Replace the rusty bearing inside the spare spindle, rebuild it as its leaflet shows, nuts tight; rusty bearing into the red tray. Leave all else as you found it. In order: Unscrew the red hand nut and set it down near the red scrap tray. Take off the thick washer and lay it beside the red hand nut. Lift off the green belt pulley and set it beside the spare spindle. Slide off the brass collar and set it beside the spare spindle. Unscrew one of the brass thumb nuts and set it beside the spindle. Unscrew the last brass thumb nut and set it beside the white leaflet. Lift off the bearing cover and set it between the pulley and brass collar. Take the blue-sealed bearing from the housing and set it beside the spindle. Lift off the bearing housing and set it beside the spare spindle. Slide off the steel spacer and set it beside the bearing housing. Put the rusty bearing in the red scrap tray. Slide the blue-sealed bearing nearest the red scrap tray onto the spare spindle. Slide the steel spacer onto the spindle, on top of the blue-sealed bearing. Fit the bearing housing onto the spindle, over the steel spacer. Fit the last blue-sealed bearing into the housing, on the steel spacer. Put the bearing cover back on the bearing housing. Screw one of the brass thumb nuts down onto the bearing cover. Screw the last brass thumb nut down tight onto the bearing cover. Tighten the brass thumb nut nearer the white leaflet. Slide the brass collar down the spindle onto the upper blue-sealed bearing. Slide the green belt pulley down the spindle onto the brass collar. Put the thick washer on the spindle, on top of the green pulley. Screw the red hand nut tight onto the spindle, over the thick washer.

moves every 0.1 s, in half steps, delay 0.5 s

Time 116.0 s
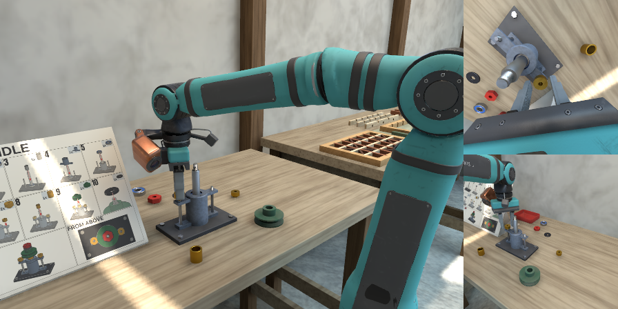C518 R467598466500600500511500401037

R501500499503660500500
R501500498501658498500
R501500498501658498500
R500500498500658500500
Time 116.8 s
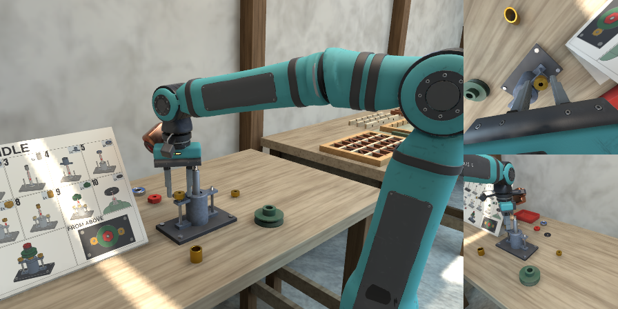C518 R467599466500600500400500498037

R501500498501654498500
R501500498501618498500
R500502498500572500463
hold
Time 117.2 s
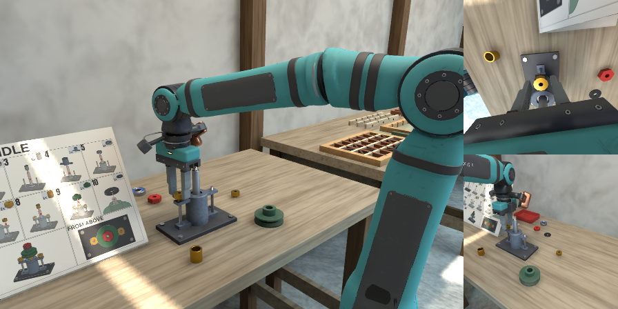C518 R467599466500600500431500573037

hold
hold
R502500498500496500500
R502500498498458500500
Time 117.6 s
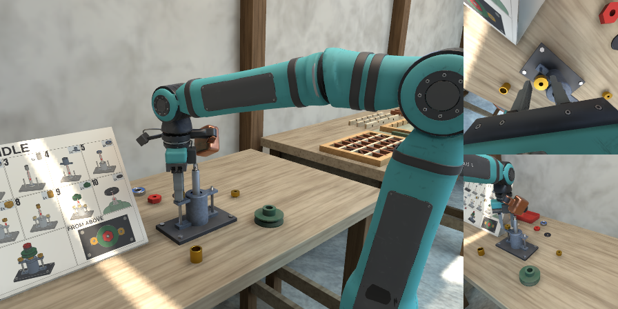C518 R467599466500600500499500600037

R502500498498412500500
R502500498500372500500
R500500498500352500500
R501500498500344500500
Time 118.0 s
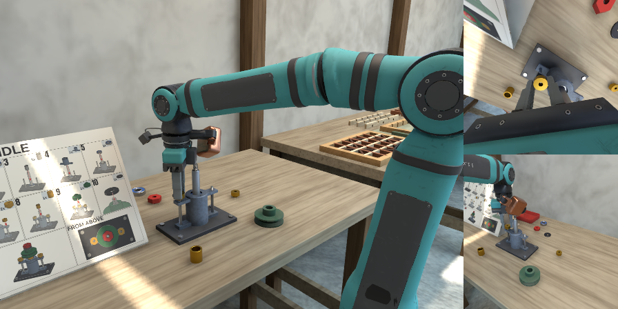C518 R467599466500600501507499600026

R501500498500342500500
R501500498500340500500
R500498497500340500500
R501498497500340500500
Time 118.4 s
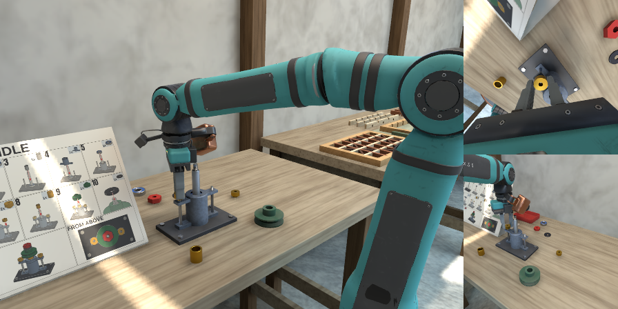C518 R467599466500600500466500594026

R501498498500340500500
R502498498500342500500
R500496498500342500500
R501496498500342500500
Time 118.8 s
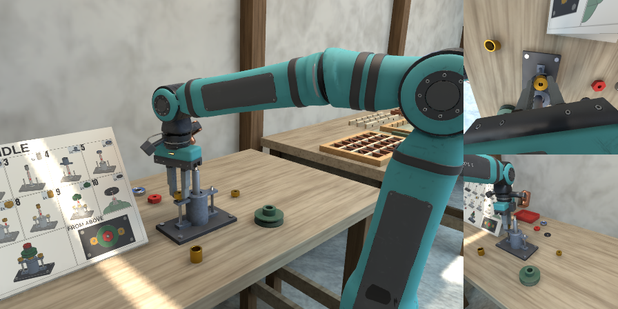C518 R467599466500600500408500539026

R501496498500340500500
R501496499500340500500
R500496497500340500500
R501496497500340500500
